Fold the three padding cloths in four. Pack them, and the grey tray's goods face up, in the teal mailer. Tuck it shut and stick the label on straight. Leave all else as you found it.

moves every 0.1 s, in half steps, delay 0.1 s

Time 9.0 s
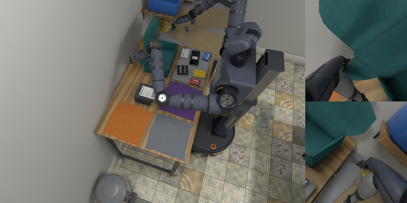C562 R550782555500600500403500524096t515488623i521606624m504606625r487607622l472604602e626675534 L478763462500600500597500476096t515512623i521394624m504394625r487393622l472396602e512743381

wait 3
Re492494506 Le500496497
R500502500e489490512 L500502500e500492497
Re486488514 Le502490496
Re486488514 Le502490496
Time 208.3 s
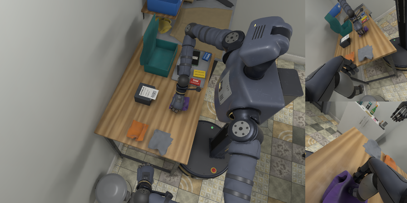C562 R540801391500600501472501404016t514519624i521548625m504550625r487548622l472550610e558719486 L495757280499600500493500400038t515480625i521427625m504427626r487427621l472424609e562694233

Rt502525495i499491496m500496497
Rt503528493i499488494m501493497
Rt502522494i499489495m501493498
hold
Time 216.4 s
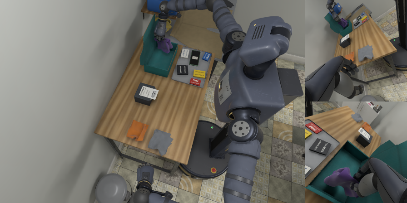C562 R514764512505599514469515406000t516531624i518546624m503546625r488547622l473549610e585686505 L494757281499600500493500400038t515480625i521427625m504427626r487427621l472424609e562694233

R503504503
R504512507
R505522512
R506528516498500501500
R509532523500500500500
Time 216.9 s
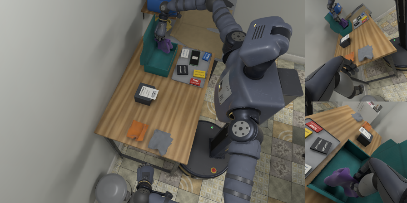C562 R515768515504599514469514406000t516531624i518546624m503546625r488547622l473549610e584687504 L494757281499600500493500400038t515480625i521427625m504427626r487427621l472424609e562694233

R510532528
R511532525504500499500
R507532518507500499500
R499534498509500498500
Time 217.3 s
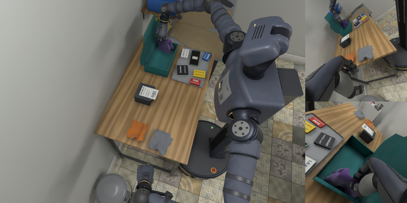C562 R517774519505599516469516406000t516531624i518546624m503546625r488547622l473549610e581690504 L494757281499600500493500400038t515480625i521427625m504427626r487427621l472424609e562694233

R493536480507500496500
R490534469507500496500e486498496 L500500500
R489534465507500499500
R487530463504500499500
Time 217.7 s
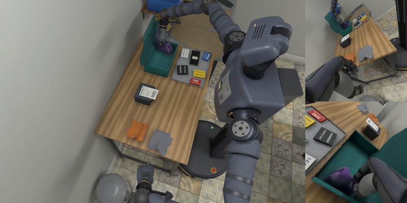C562 R516781516507597521469522408000t516531624i518546624m503546625r488547622l473549610e578690503 L494757281499600500493500400038t515480625i521427625m504427626r487427621l472424609e562694233

R490528464503500497500
R490526464503500500500
R489526462503500500500
R490528464
